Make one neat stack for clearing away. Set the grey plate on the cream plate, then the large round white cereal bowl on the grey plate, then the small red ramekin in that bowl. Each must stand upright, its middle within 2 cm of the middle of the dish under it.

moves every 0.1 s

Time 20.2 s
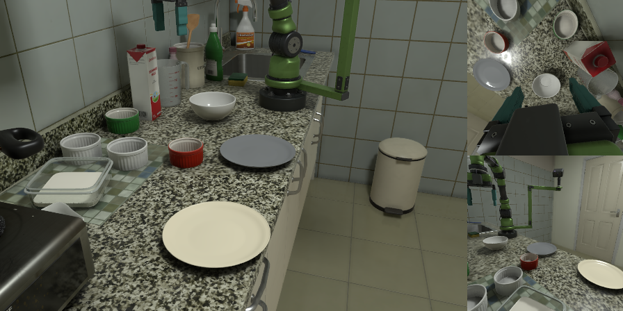C526 R456548537500600500431500572094e521493580

R500500500500500500460
R504502498500499501460
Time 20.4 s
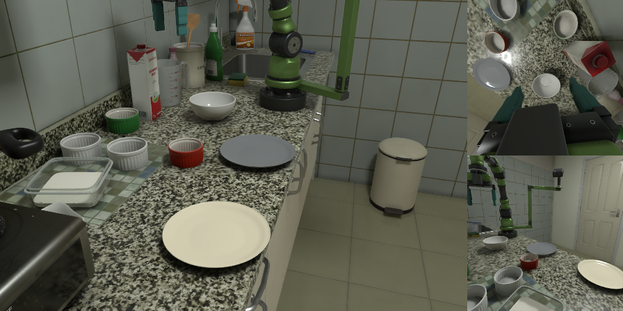C526 R456548537500600500431500572094e521493580

R509505495501498503460
R518509491502496505500
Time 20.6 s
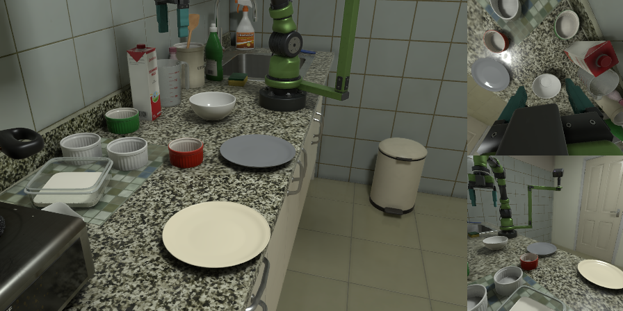C526 R459550536497600501430497571073e523492580

R526514487503495507460
R533518483504493509460
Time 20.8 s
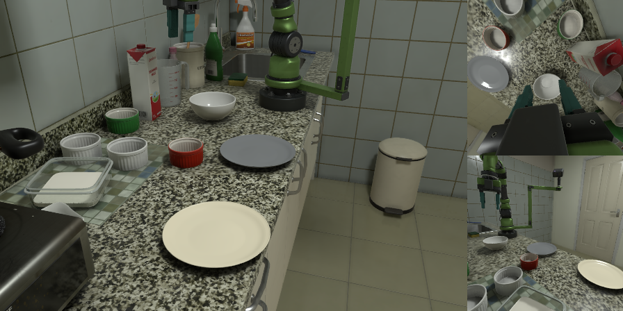C526 R465553533491600503427491568050e527491582

R538520480505492511464
R540521479505491512500
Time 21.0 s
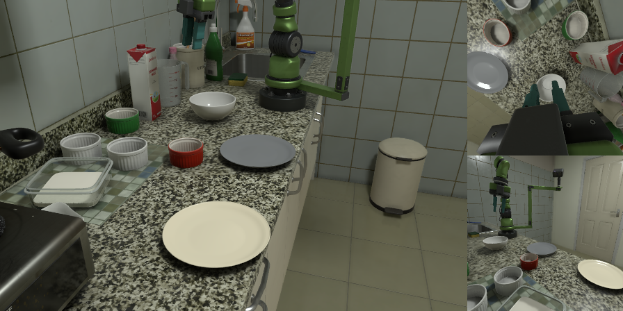C526 R473558529482598506424482562021e532490583

R541522478505491512500
R541522478505491512500
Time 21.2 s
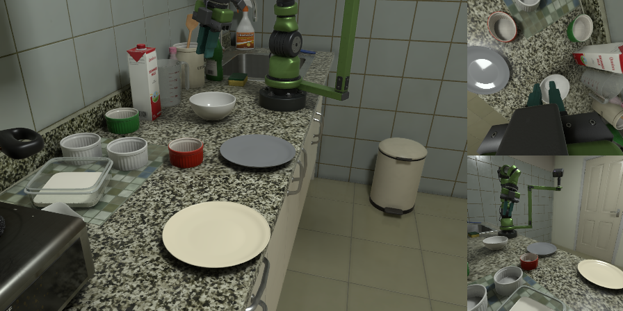C526 R482562524473596508422473556018e536489584

R541521478505491512500
R541521478505491511500
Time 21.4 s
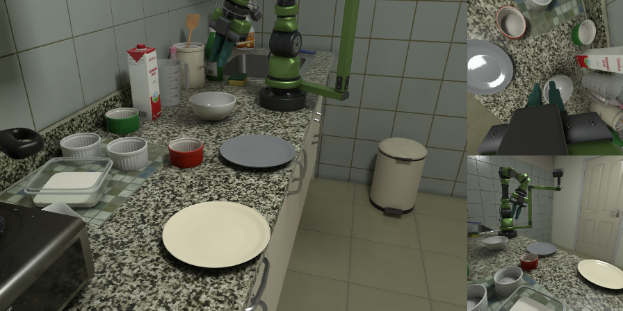C526 R491567519464593509421464550018e538489584

R542521478505492511500
R542521478505492511500
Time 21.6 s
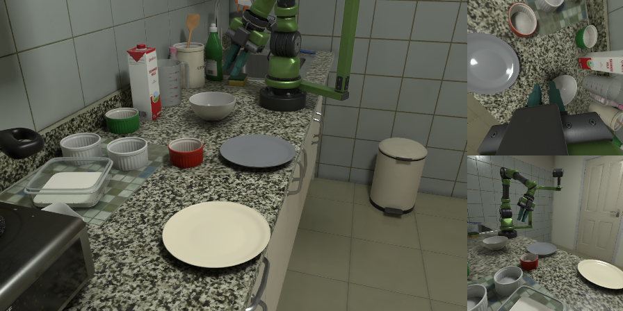C526 R500571515455589510422456543018e538490580

R541521478505491512500
R541521478505491512500
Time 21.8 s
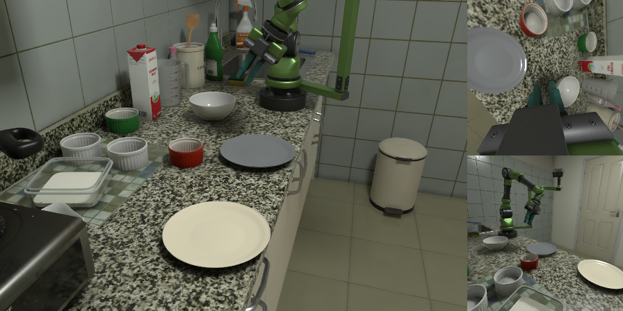C526 R509576510447584510423447536018e538491575

R542521478505491511500
R542521477505491511500
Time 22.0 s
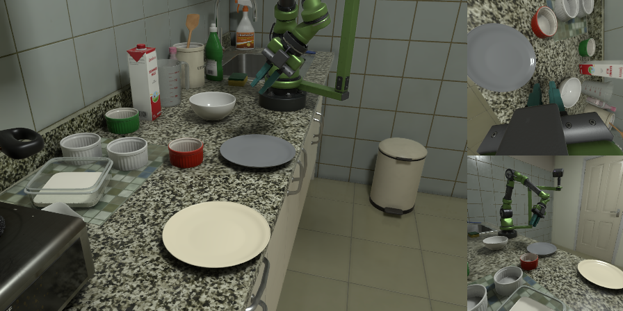C526 R518580505439579510426439529018e539493567

R541521477505491512500
R541522477505491512500
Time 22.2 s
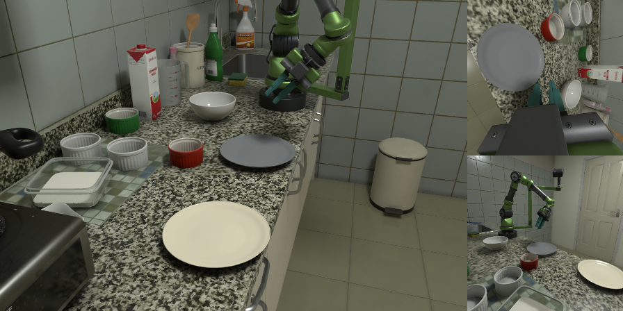C526 R524584502434574509429434524018e541497557

R541523477505491511500
R539526478505491511500
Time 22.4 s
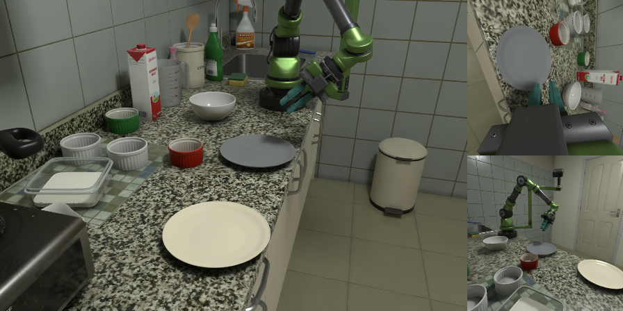C526 R535590496425566506435425515018e547503548

R536530480505491512500e527536462
R529533484504492511500e519539464
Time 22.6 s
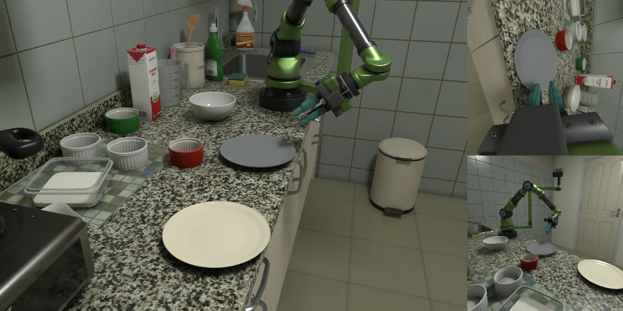C526 R543597492419559504441419508018e553511540

R520535488504492510500e512539469
R510531493503494508500e506533476
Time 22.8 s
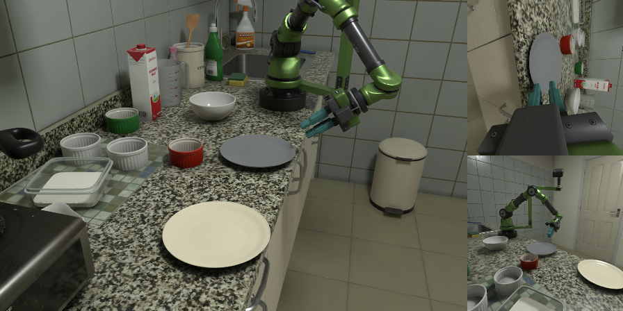C526 R546604489415553501447415502018e556520533

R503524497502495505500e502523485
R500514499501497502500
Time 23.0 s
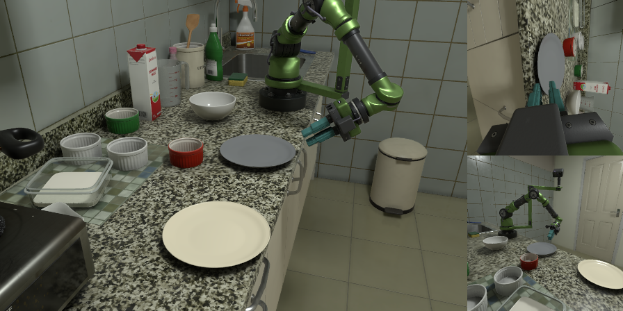C526 R547608489414550499450414500018e557525530

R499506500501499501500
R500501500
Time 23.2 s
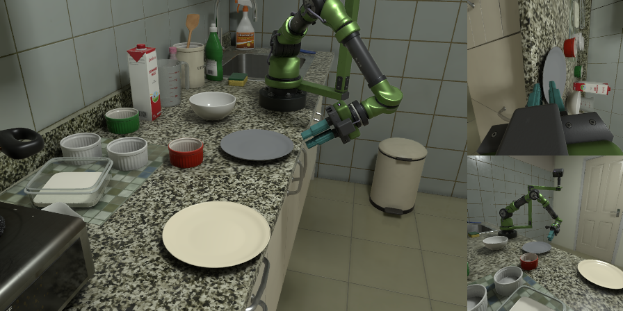C526 R547609489413550499450413499018e557526529

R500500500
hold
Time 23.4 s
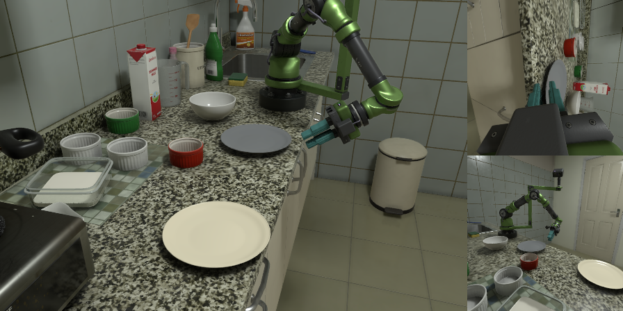C526 R547609489413550499450413499018e557526529

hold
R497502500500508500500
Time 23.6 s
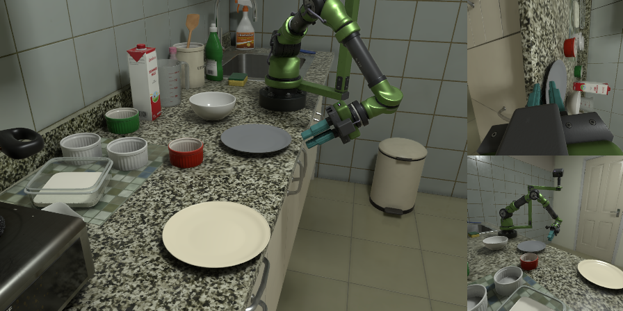C526 R547609489413550500450413500018e557526529

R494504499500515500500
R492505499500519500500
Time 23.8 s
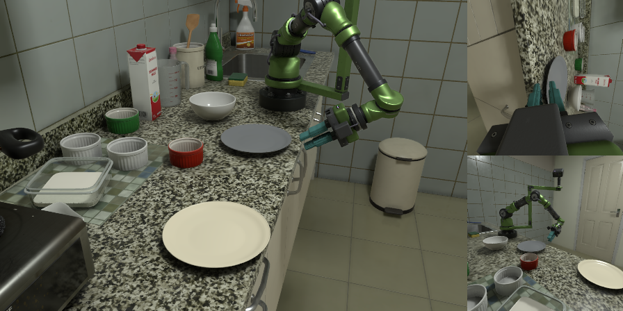C526 R545610489414550511451413506018e557529527

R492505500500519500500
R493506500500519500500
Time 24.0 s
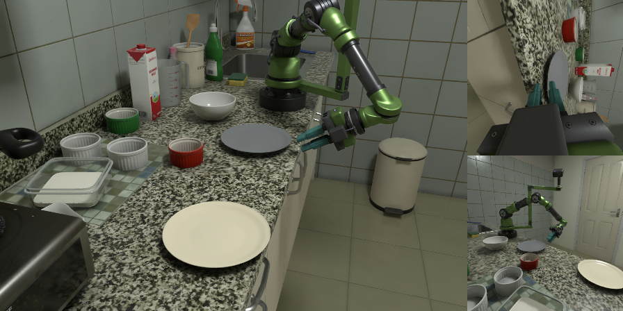C526 R543611489417550524452413513018e557533526

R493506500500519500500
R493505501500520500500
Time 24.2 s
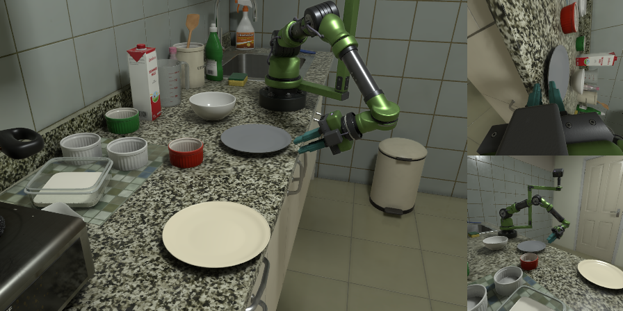C526 R542612489421550536454413520018e557537524

R492505503500519500500
R491506507500516500500
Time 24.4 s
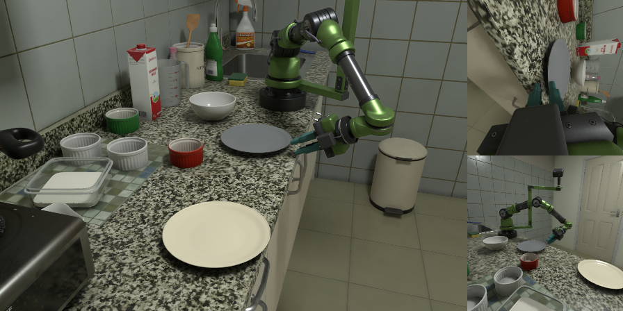C526 R540614490427550546458413526018e557540522

R489505510500513500500
R488503511
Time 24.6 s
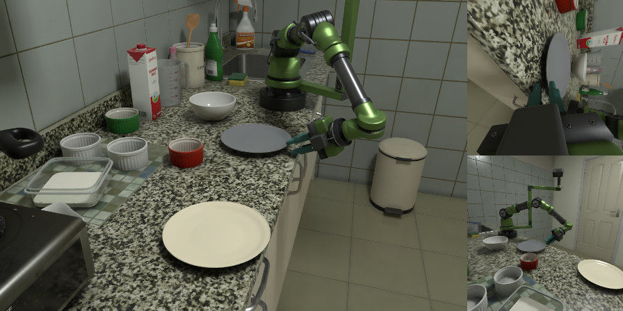C526 R538615492431550552460413530018e555542521

R488502510500502500500e484493500
R488501509
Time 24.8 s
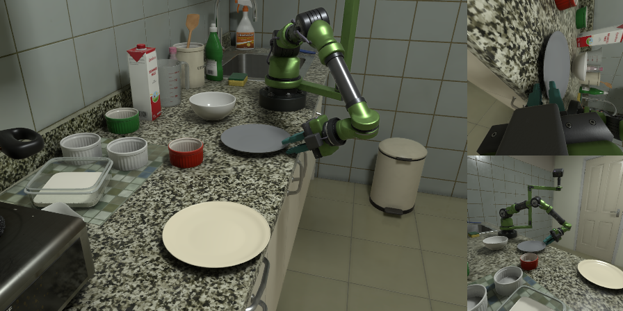C526 R535615494431550552460413530018e551540521

R489501508
hold
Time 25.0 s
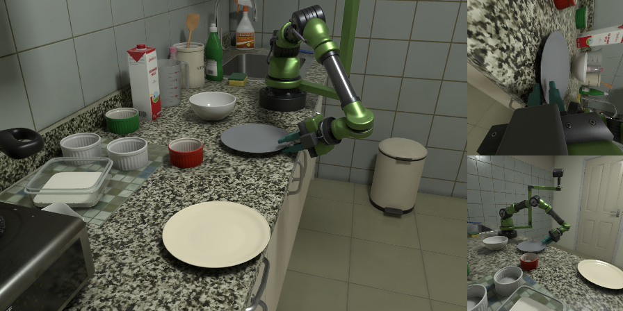C526 R533615495431550552460413530018e549539522

hold
R500499500
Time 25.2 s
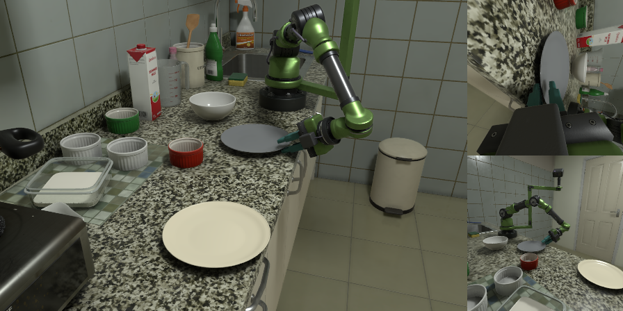C526 R533615496431550552460413530018e548539522

hold
R500500500499500500482
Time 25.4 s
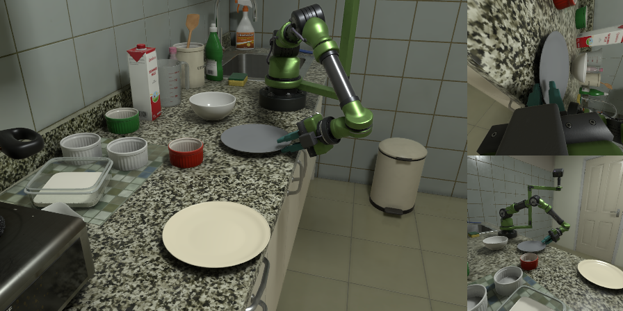C526 R533615496431550552460413530018e548538522

hold
hold
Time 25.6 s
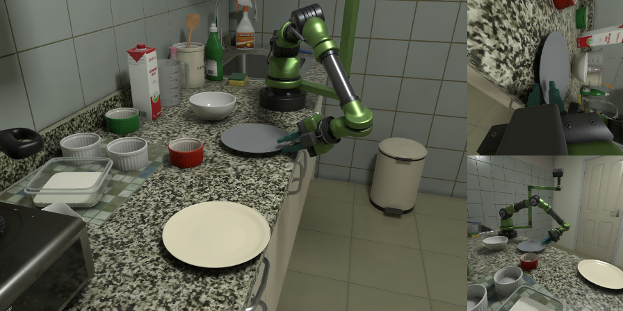C526 R533615496431550552460414531018e548538522

hold
hold
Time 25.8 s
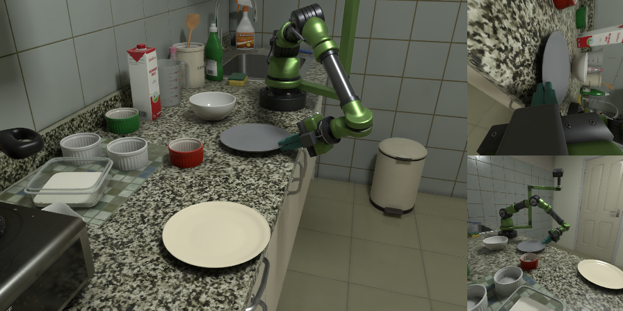C526 R533615496431550552460414531002e548538522

hold
R500498500
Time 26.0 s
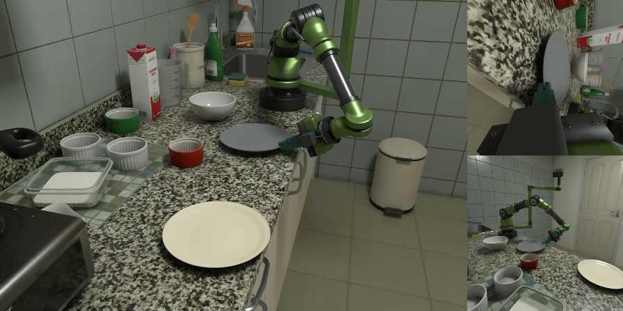C526 R533615496431550552460414531002e548538522

R500492500
R499484499
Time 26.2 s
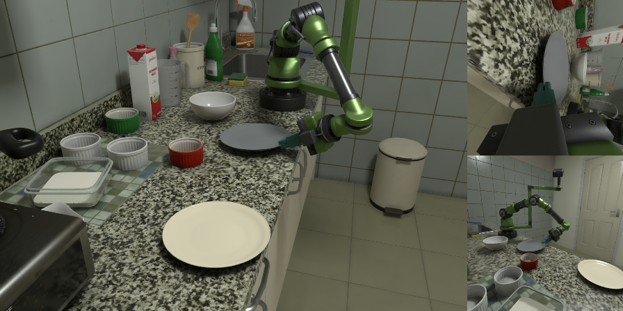C526 R533613496431551552459414531002e548537522

R498476496501498501500
R496472491501494501500
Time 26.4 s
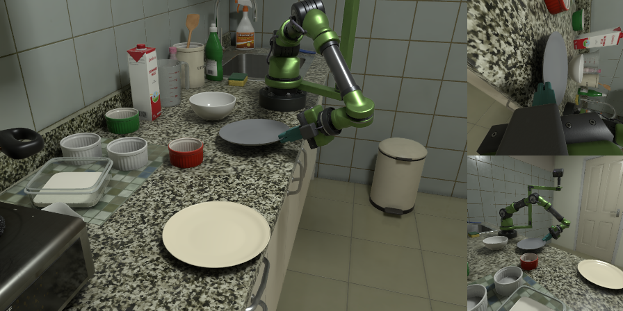C526 R533608494430551550459414530002e548534524

R492477482501489501500
R489486474501485501500
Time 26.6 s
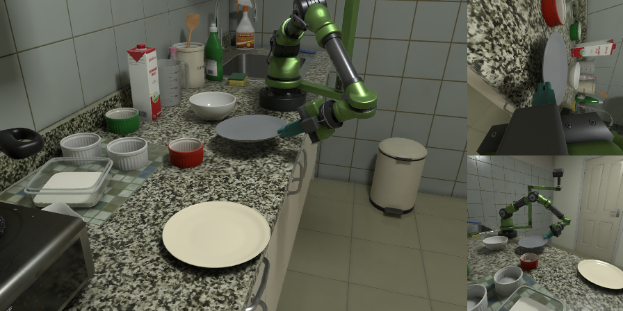C526 R531604490426551544456414526002e550531525

R487494469501483501500
R486499467501482501500
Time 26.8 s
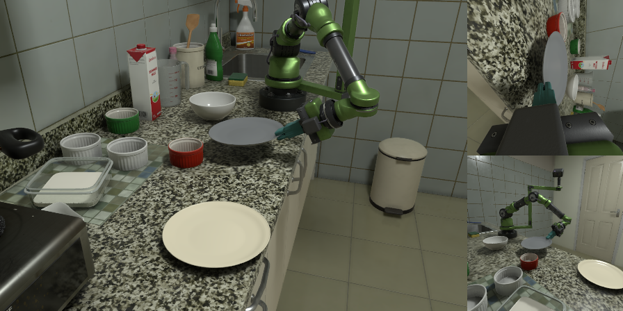C526 R528603483421551534453414519002e550531525

R486500466501481501500
R487500466500481501500e494503498
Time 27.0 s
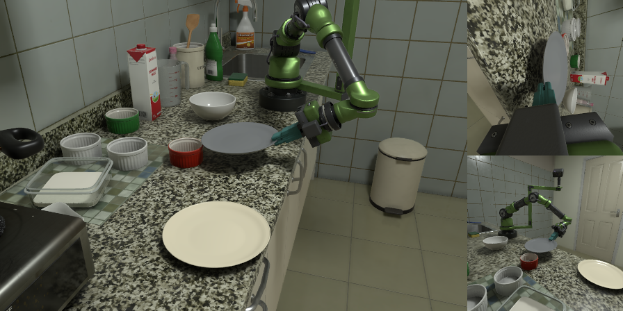C526 R525603476417551522450414512002e550532525

R487500467500481500500
R487500467500481500500
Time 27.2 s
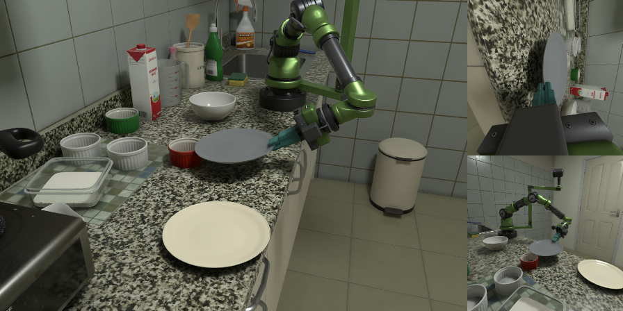C526 R522603469415552510448415505002e548532524

R488499466500481501500
R488499466500482501500
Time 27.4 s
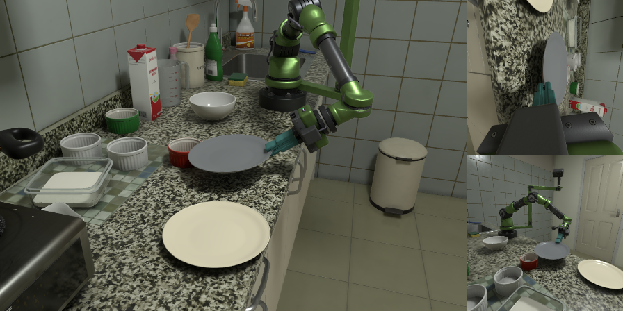C526 R520603461415552498448415498002e546532524

R488500466500482501500
R488500467500481501500
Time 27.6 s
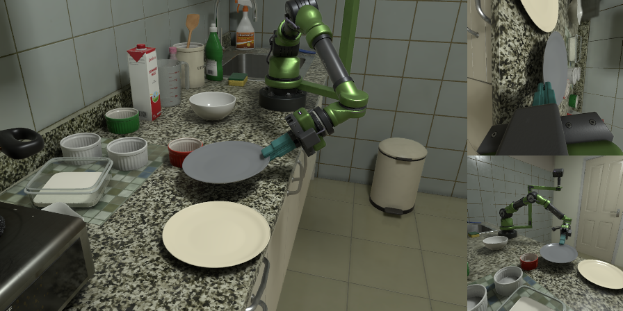C526 R517604454416552486448415491002e544533524

R489500467500481501500
R489499466500482501500
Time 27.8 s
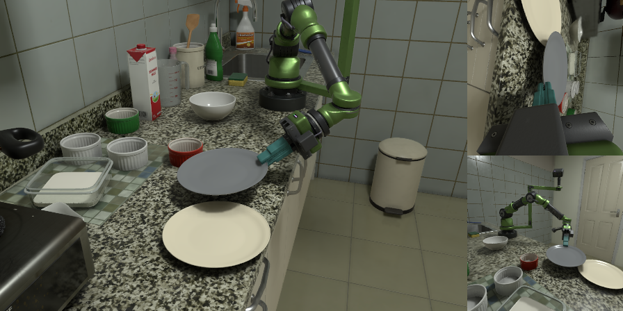C526 R515604447419553474450415483002e542532524

R490499466500482500500
R489499467500481500500e481504500
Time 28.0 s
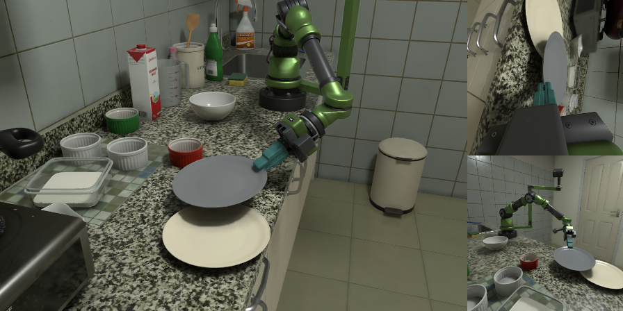C526 R513604439424554463452416476002e539533524

R490500467499481501500
R490500467499482501500
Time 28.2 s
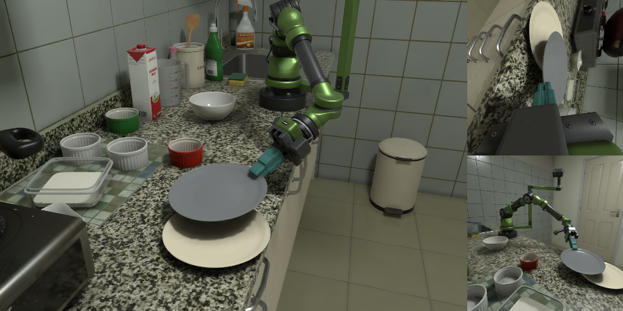C526 R511604434428554455455416471002e534534524

R490499467499482500500
R490499468499482500500
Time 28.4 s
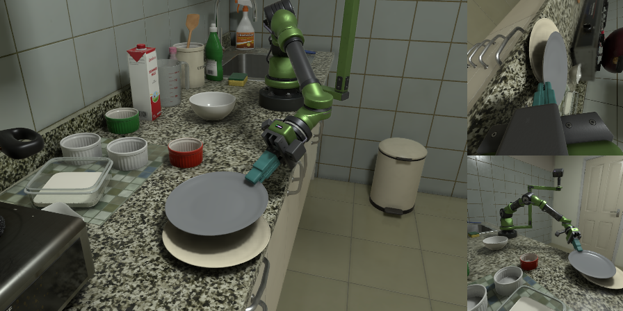C526 R509604425438554444460416463002e530535524

R492499473499485501500
R494498479499489501500
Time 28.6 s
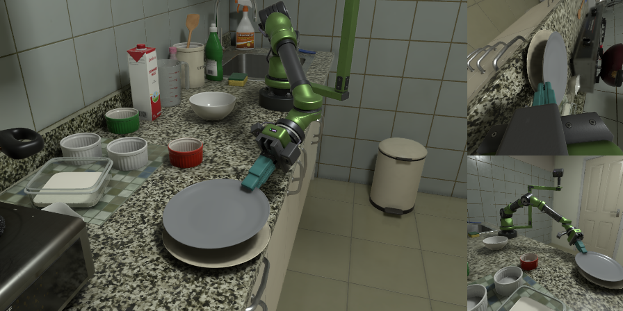C526 R507605420444554437464416459002e527537524

R497498488499494501500
hold
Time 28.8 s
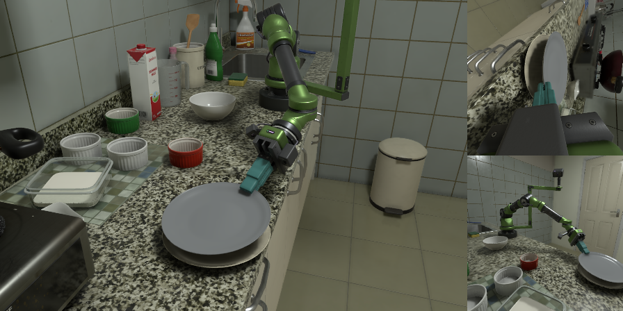C526 R507605418446554435466416458002e526539524

hold
hold
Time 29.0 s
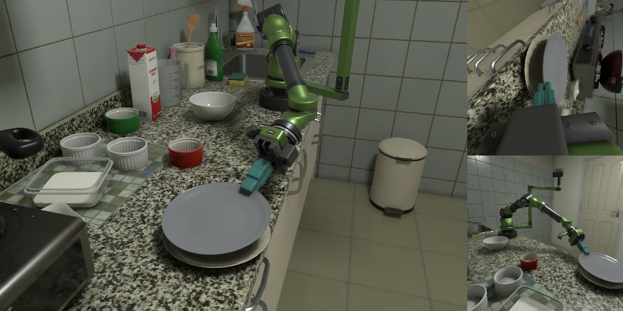C526 R507605418446554435466416458002e526539524

R499506499498500501500
R499512499497500501500
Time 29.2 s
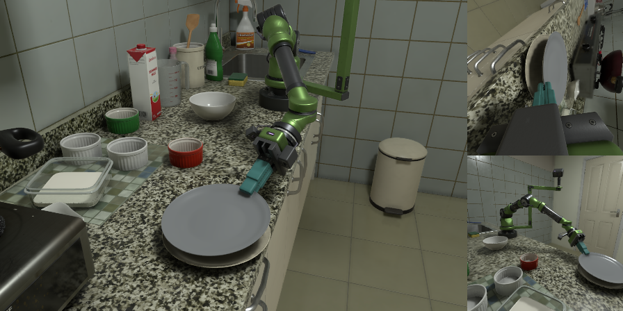C526 R507606418446553435466415459002e526539524

R499514499
R500510499
